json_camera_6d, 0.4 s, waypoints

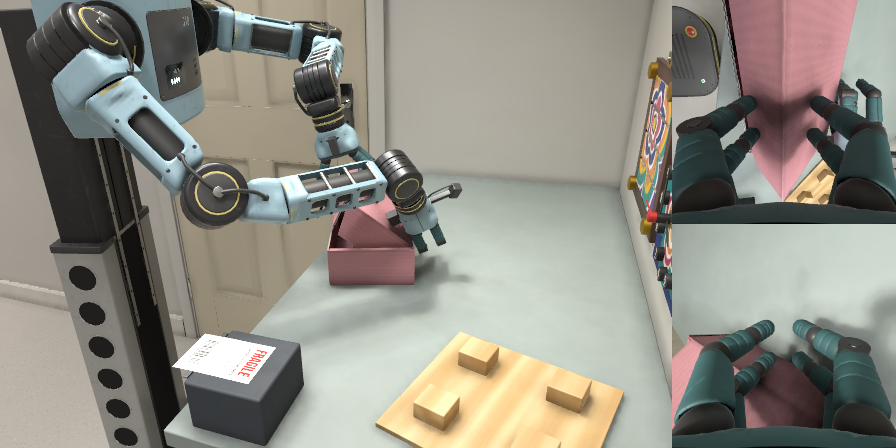R 186 22 1065, 38 47 80, 22 79 -57, 16, tips 18 -16 131, 19 16 131, -19 16 131, -19 -16 131. L 32 -66 1051, 31 88 37, 95 -25 -18, 49, tips 19 32 131, 19 -33 131, -19 -33 131, -19 32 131. Base. Camera 517, -5 -91 -40
{"right": {"position": [0.186, 0.022, 1.065], "rotation": [0.899, -0.390, -0.198, 0.220, 0.794, -0.566], "gripper": 0.016, "thumb": [0.018, -0.016, 0.131], "index": [0.019, 0.016, 0.131], "middle": [-0.019, 0.016, 0.131], "ring": [-0.019, -0.016, 0.131]}, "left": {"position": [0.032, -0.066, 1.051], "rotation": [0.067, -0.407, 0.911, 0.950, -0.255, -0.183], "gripper": 0.049, "thumb": [0.019, 0.032, 0.131], "index": [0.019, -0.033, 0.131], "middle": [-0.019, -0.033, 0.131], "ring": [-0.019, 0.032, 0.131]}, "base": [0.000, 0.000, 0.000]}

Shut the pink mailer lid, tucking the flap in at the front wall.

{"right": {"position": [0.186, 0.022, 1.065], "rotation": [0.899, -0.392, -0.197, 0.221, 0.794, -0.567], "gripper": 0.016, "thumb": [0.018, -0.016, 0.131], "index": [0.019, 0.016, 0.131], "middle": [-0.019, 0.016, 0.131], "ring": [-0.019, -0.016, 0.131]}, "left": {"position": [0.036, -0.037, 1.064], "rotation": [0.067, -0.405, 0.912, 0.914, -0.342, -0.220], "gripper": 0.049, "thumb": [0.019, 0.032, 0.131], "index": [0.019, -0.033, 0.130], "middle": [-0.019, -0.032, 0.131], "ring": [-0.019, 0.032, 0.131]}, "base": [0.000, 0.000, 0.000]}
